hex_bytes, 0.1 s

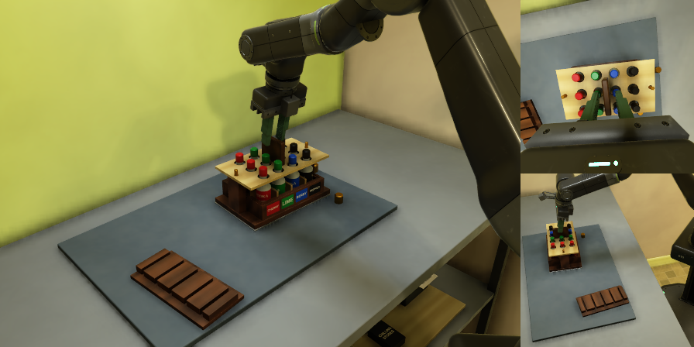R 21 451 986, -12 98 16, 79 0 62, 30. Base. Camera 621, -1 48 88, 100 2 0

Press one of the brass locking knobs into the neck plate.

83484F75D7E17C98BAB35800800800
